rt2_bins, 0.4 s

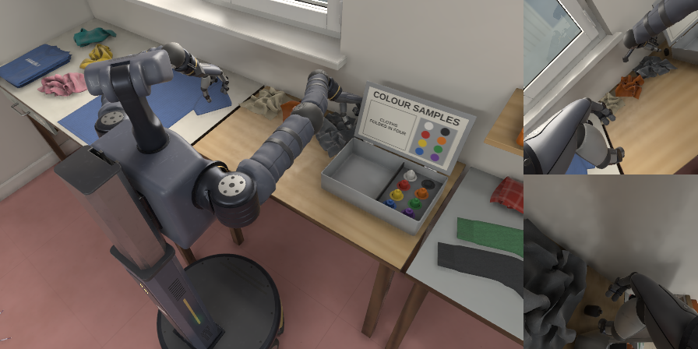R 713 -215 84, -29 -51 -81, 87 -49 0, 40, tips 15 19 124, 24 74 125, 6 75 125, -10 40 66, -21 39 59. L 423 179 262, 0 0 -100, -99 16 0, 49, tips 15 -15 125, 24 -79 126, 6 -79 126, -10 -40 66, -22 -39 60. Base. Camera -259 -649 1006, 47 47 -75, 61 -79 -11

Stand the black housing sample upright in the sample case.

0 126 112 110 128 128 128 149 128 128 128 128 128 128 128 128 128 128 128 128 128 128 128 128 128 128 128 128 128 125 128 128 128 128 128 128 128 128 128 128 128 128 128 128 128 128 128 128
